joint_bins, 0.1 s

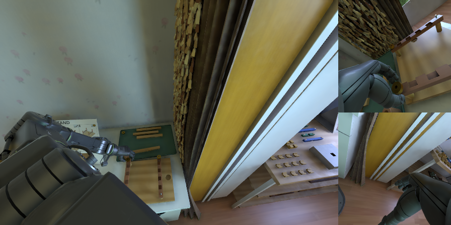R joints -25 38 -33 86 -10 -16 42, 222 -260 734, -9 -3 -100, 95 29 -10, 81, tips 13 -10 103, 18 89 104, 3 90 105, -11 90 102, -24 88 86. L joints 4 76 -69 77 14 23 43, 276 460 842, -1 -4 -100, -83 56 -1, 32, tips 12 -17 104, 20 -62 105, 6 -62 105, -9 -33 56, -18 -33 50. Torso joints 923. Base. Head 35 45. Camera 117 49 1596, 58 41 -70, 58 -81 0

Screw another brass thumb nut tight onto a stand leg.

128 128 128 128 128 128 128 255 128 128 128 128 128 128 128 128 128 128 128 128 128 128 128 126 129 130 132 130 123 123 71 128 126 128 128 132 128 128 132 128 128 128 128 128 128 128 128 128 128 128 128 128
